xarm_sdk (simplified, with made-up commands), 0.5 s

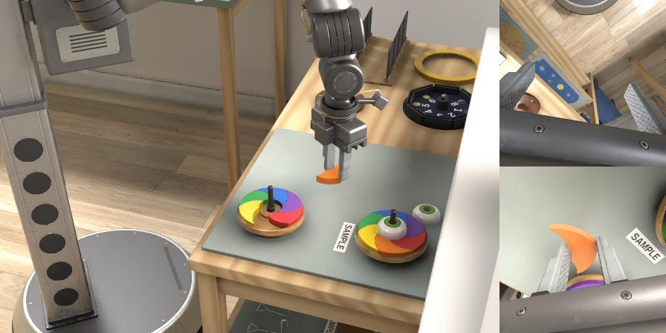R 449 -475 84, 0 0 -100, 25 -97 0, 33. L 313 50 287, 0 0 -100, 0 100 0, 110. Base. Camera -48 -1485 879, 25 78 -57, 95 -32 -3
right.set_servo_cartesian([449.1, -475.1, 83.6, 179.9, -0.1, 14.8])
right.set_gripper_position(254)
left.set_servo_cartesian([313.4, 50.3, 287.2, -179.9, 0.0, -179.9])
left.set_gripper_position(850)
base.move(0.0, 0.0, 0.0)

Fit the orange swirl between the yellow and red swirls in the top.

right.set_servo_cartesian([342.4, -576.3, 83.5, 179.8, 0.4, -37.2])
right.set_gripper_position(193)
left.set_servo_cartesian([313.2, 49.9, 287.2, -180.0, 0.0, -179.9])
base.move(-0.1, 0.0, 0.0)
